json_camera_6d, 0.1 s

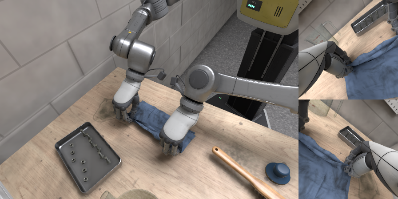R -70 64 657, 6 70 72, -66 56 -50, 0, tips 18 46 132, 25 61 135, 6 61 134, -11 58 131. L 70 146 564, 6 70 71, 66 -57 50, 0, tips 18 -46 132, 25 -61 135, 6 -60 134, -12 -57 131. Camera 1450, -10 -66 -74
{"right": {"position": [-0.070, 0.064, 0.657], "rotation": [0.750, 0.444, -0.491, -0.659, 0.563, -0.498], "gripper": 0.000, "thumb": [0.018, 0.046, 0.132], "index": [0.025, 0.061, 0.135], "middle": [0.006, 0.061, 0.134], "ring": [-0.011, 0.058, 0.131]}, "left": {"position": [0.070, 0.146, 0.564], "rotation": [-0.752, -0.438, 0.493, 0.657, -0.568, 0.497], "gripper": 0.000, "thumb": [0.018, -0.046, 0.132], "index": [0.025, -0.061, 0.135], "middle": [0.006, -0.060, 0.134], "ring": [-0.012, -0.057, 0.131]}}

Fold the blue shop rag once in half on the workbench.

{"right": {"position": [-0.072, 0.064, 0.656], "rotation": [0.749, 0.444, -0.491, -0.660, 0.563, -0.498], "gripper": 0.000, "thumb": [0.018, 0.052, 0.130], "index": [0.024, 0.056, 0.133], "middle": [0.006, 0.060, 0.134], "ring": [-0.011, 0.059, 0.131]}, "left": {"position": [0.069, 0.146, 0.563], "rotation": [-0.752, -0.439, 0.492, 0.657, -0.562, 0.502], "gripper": 0.000, "thumb": [0.018, -0.052, 0.130], "index": [0.024, -0.055, 0.133], "middle": [0.006, -0.058, 0.133], "ring": [-0.011, -0.057, 0.131]}}
